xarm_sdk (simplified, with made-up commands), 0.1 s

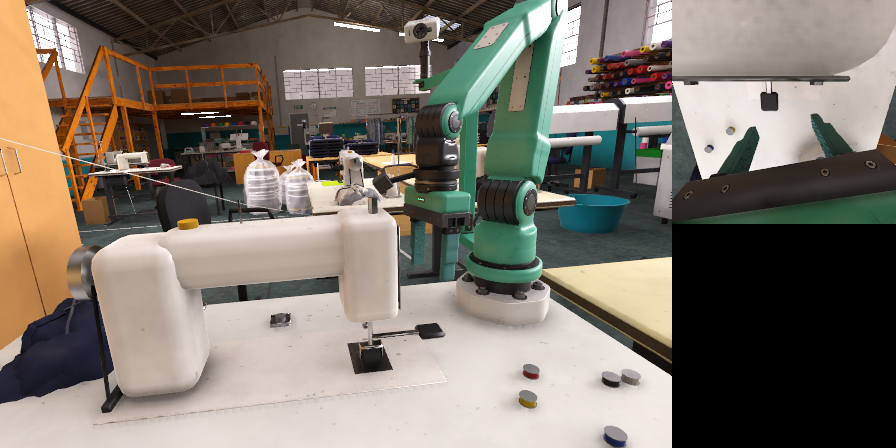R 191 117 908, 5 3 -100, 23 -97 -2, 72. Camera 390 651 1121, -9 -97 -24, -99 11 -6
arm.set_servo_cartesian([191.0, 117.2, 907.9, -178.8, -3.5, 13.0])
arm.set_gripper_position(556)

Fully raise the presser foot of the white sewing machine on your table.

arm.set_servo_cartesian([186.7, 136.9, 860.6, -180.0, 0.0, 2.9])
